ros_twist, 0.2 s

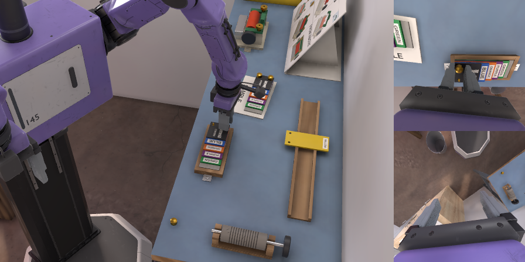R 361 -223 392, 0 0 -100, 0 100 0, 94. L 308 413 58, 0 0 -100, 34 -94 0, 24. Base. Camera 905 -367 1018, -47 52 -71, 74 67 0

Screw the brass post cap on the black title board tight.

right_twist: {linear: {x: 0.000, y: 0.000, z: 0.000}, angular: {x: 0.00, y: 0.00, z: 0.00}}
right_gripper: {position: 0.094}
left_twist: {linear: {x: 0.000, y: 0.000, z: 0.000}, angular: {x: 0.00, y: 0.00, z: 0.04}}
left_gripper: {position: 0.010}
cmd_vel: {linear: {x: 0.000, y: 0.000}, angular: {z: 0.00}}
